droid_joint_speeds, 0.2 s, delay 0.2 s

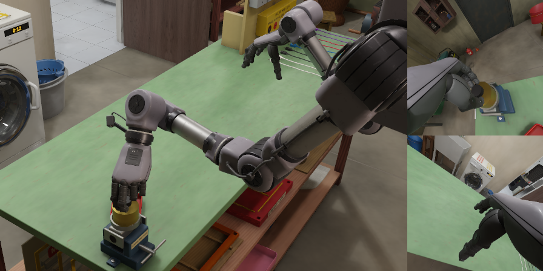R joints 17 1 113 1 -92 1, 530 -276 287, 0 0 -100, 100 0 0, 96, tips 15 -12 123, 26 105 124, 5 106 125, -16 106 122, -40 102 103. L joints 27 -6 66 -39 -110 112, 499 326 170, 0 0 -100, 45 -89 0, 32, tips 15 -23 124, 23 -70 126, 5 -70 125, -11 -40 66, -27 -38 59. Torso joints 658. Base. Camera -201 990 987, 50 -67 -55, -78 -62 6

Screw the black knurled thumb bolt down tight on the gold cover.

[0.00, 0.00, 0.00, 0.00, 0.00, 0.00, 0.00, 0.000, 0.000, 0.000, 0.000, 0.000, 0.000, 0.000, 0.000, 0.000, 0.000, 0.000, 0.000, 0.000, 0.000, 0.000, -0.06, -0.02, 0.09, -0.06, 0.08, -0.17, 0.78, 0.000, 0.000, 0.000, 0.000, 0.000, 0.000, 0.000, 0.013, 0.000, 0.000, 0.000, 0.000, 0.000, 0.000, 0.000, 0.000, 0.000, 0.000, 0.00]
